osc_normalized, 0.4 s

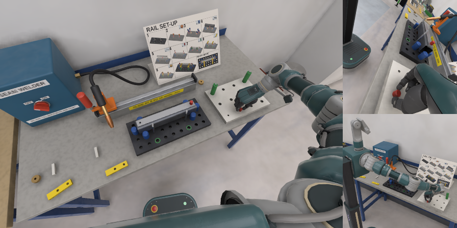R 484 -420 40, 0 0 -100, -8 100 0, 8, tips 15 30 125, 15 63 126, 6 44 74, -10 41 66, -21 40 59. Base. Head -9 59. Camera 120 -16 701, 50 -7 -86, -15 -99 0

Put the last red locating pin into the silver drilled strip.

[0.000, 0.000, 0.000, 0.000, 0.000, 0.000, 1.00, 0.007, 0.025, -0.004, 0.010, -0.043, -0.008, 0.000, 0.000, 0.000, 0.000, 0.000, -0.007, 0.000, 0.000, 0.000, 0.000, 0.000, 0.000, 0.000, 0.000]
